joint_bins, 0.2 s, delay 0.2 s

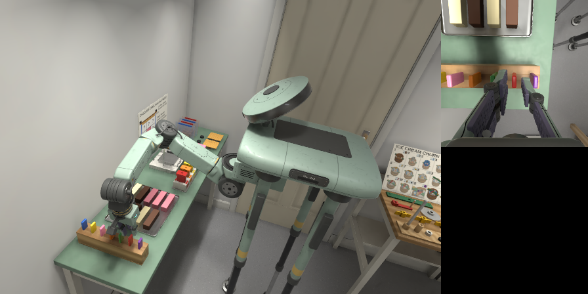R joints 2 115 -88 101 -63 99 8, 525 332 148, 0 -22 -98, -100 -2 1, 22. Torso joints 618. Base. Camera 139 878 947, 16 -83 -53, -95 -27 14

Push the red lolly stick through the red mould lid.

128 128 128 128 128 128 128 46 128 128 128 128
